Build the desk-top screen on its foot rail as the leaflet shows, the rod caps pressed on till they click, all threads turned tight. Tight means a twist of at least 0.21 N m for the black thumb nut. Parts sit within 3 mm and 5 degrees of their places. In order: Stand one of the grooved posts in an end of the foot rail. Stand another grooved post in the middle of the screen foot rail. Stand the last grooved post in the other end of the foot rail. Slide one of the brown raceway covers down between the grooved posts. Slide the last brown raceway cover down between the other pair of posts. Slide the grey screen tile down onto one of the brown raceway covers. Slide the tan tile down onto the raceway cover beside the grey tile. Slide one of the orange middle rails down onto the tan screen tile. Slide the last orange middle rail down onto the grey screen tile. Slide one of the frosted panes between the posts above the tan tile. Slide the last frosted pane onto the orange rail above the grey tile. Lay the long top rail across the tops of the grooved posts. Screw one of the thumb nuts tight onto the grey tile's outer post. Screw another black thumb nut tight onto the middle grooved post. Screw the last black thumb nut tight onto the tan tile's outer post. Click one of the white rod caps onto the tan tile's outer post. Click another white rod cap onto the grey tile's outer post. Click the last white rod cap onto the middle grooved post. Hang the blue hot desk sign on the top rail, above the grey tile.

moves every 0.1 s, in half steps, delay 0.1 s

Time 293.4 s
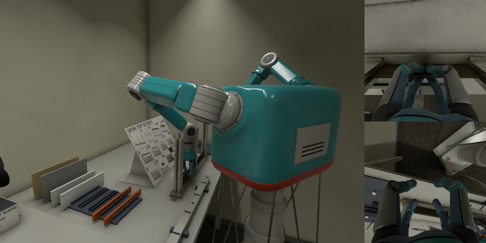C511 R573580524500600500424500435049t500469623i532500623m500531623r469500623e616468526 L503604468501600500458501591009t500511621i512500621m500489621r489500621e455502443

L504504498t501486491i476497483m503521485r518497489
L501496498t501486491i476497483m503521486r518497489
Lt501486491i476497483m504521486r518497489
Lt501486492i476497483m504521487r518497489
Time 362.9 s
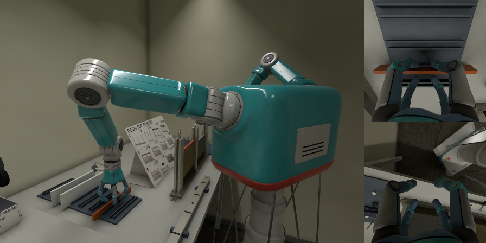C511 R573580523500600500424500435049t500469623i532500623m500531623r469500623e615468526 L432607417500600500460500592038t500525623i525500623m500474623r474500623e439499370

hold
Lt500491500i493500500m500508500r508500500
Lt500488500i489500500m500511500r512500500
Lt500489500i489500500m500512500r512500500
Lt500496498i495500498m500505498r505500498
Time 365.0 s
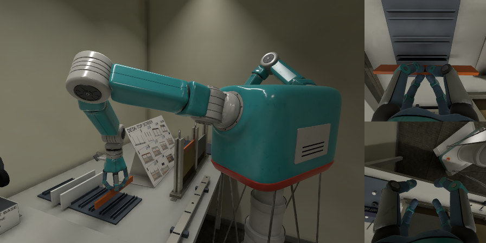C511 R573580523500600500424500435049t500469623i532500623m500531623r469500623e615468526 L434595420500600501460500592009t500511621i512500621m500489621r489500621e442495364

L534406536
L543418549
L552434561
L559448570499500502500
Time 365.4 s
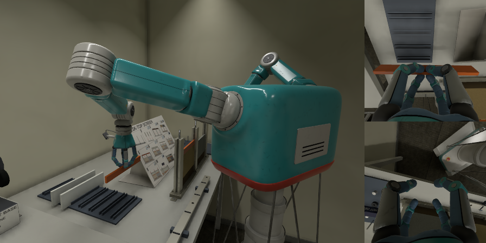C511 R573580523500600500424500435049t500469623i532500623m500531623r469500623e615468526 L442575429500600501460499592009t500511621i512500621m500489621r489500621e444492362

L564458573e483480576
L566462574500498500500
L566462576
L566462574
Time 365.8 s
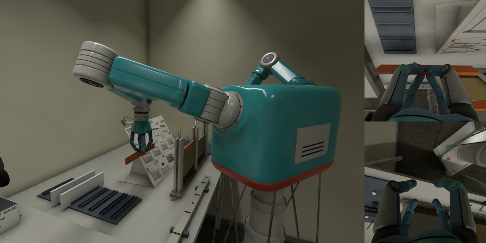C511 R573580523500600500424500435049t500469623i532500623m500531623r469500623e615468526 L456565445499600500459499591009t500511621i512500621m500489621r489500621e441488378

L566462574
L565462575e513476596
L566462576
L567462575i478500485
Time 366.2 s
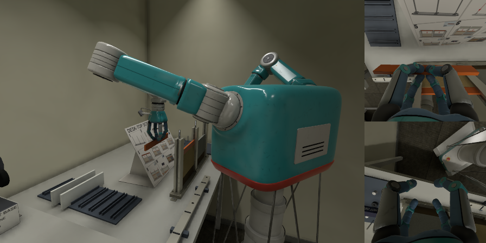C511 R573580523500600500424500435049t500469623i532500623m500531623r469500623e615468526 L470558461499600500459500591009t500511621i512500621m500489621r489500621e441484399

L566462574500498500500
L566462574
L566462574e544480582
L566462574e551480579
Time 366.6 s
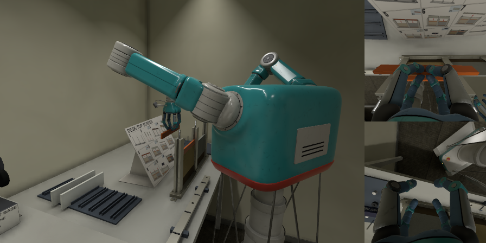C511 R573580523500600500424500435049t500469623i532500623m500531623r469500623e615468526 L485550478499600500458500591009t500511621i512500621m500489621r489500621e448480419

L566462574
L566462574
L566462574
L567464575
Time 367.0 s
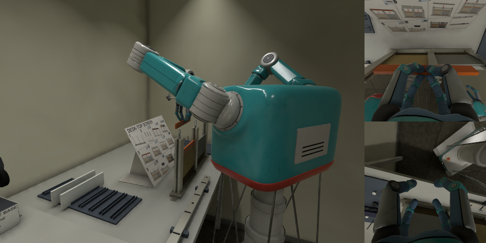C511 R573580523500600500424500435049t500469623i532500623m500531623r469500623e615468526 L499542495499600500458500591009t500511621i512500621m500489621r489500621e460476436

L566466576
L567476575500498500500
L564486573
L552502558
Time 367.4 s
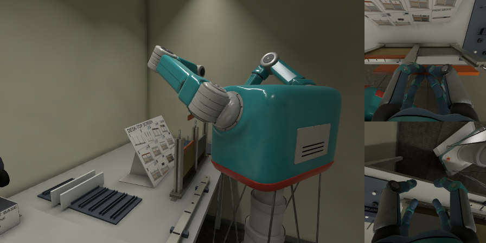C511 R573580523500600500424500435049t500469623i532500623m500531623r469500623e615468526 L514535512499600499458501591009t500511621i512500621m500489621r489500621e476477451

L538518539
L520528521
L508528507
L502522501
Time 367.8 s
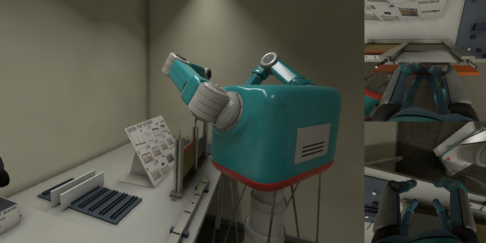C511 R573580524500600500424500435049t500469623i532500623m500531623r469500623e615468526 L522539522499600499458501591009t500511621i512500621m500489621r489500621e488482459

L501514498m501520487r519501488
L501506498
L501500498
hold
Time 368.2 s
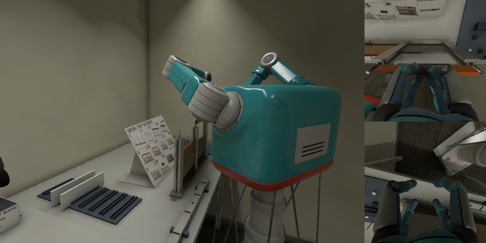C511 R573580524500600500424500435049t500469623i532500623m500531623r469500623e616468526 L522543522499600499458500591009t500511621i512500621m500489621r489500621e487484460

hold
hold
hold
L500496496
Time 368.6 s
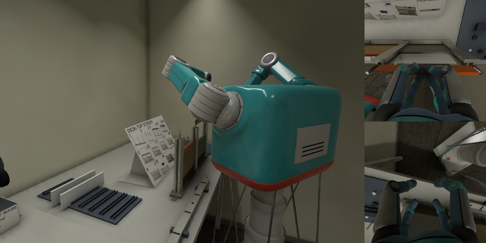C511 R573580524500600500424500435049t500469623i532500623m500531623r469500623e616468526 L522543522499600499458500591009t500511621i512500621m500489621r489500621e487484460

hold
hold
hold
hold
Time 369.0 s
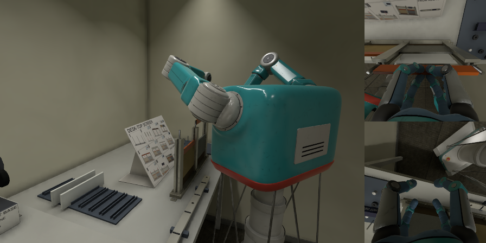C511 R573580523500600500424500435049t500469623i532500623m500531623r469500623e616468526 L522543522499600499458500591009t500511621i512500621m500489621r489500621e487484460

Li477501484m501520487r519501488
hold
hold
L501500498
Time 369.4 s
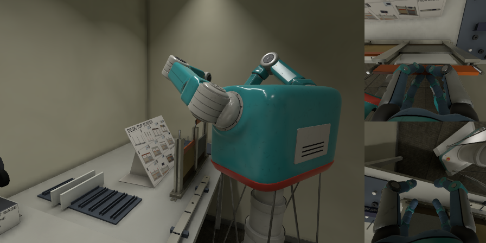C511 R573580524500600500424500435049t500469623i532500623m500531623r469500623e616468526 L522543522499600499458500591009t500511621i512500621m500489621r489500621e487484460

L501504498499500497500
L503508499
L503508499499498497500
L501508498498498499500
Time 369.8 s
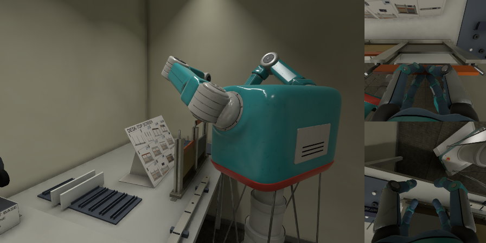C511 R573580524500600500424500435049t500469623i532500623m500531623r469500623e616468526 L522544522501600499458501591009t500511621i512500621m500489621r489500621e487485460

L501506498498500499500
L501506498
L501506498
L502508497
